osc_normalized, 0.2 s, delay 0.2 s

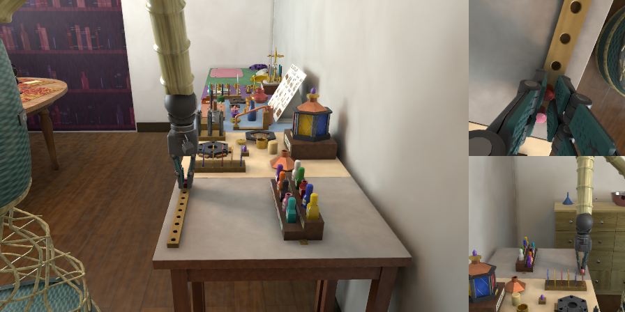R 580 -18 39, 0 -1 -100, -96 29 0, 12. Camera 430 -911 494, 29 87 -39, 95 -32 0

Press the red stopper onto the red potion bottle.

[0.021, -0.020, 0.117, 0.000, 0.000, 0.000, 1.00]
